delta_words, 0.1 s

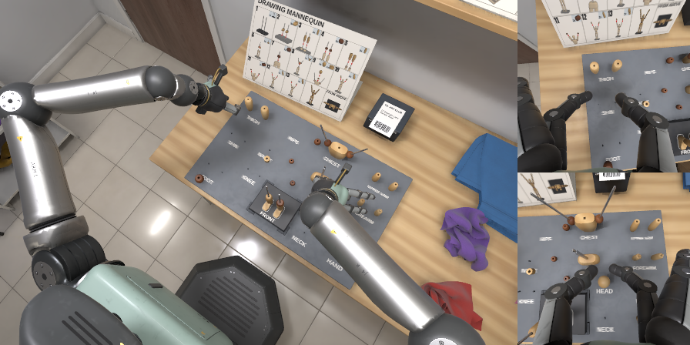R 143 878 257, 29 83 48, 85 0 -53, 16, tips 0 -18 145, 23 101 131, 0 16 147, -23 103 129. L -161 849 526, 36 86 36, 72 0 -70, 34, tips 0 27 145, 23 -102 129, 0 -25 147, -23 -103 129. Base. Camera 1049, -8 94 32, 100 9 0

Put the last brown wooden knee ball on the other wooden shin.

R left 29 down 15 away 22 tipaway 1 open 1t500500500i500502498m500500500r500500500 L left 47 up 29 near 1 ccw 5 tipleft 1 open 1t500500500i500499500m500500500r500500500 B500500500
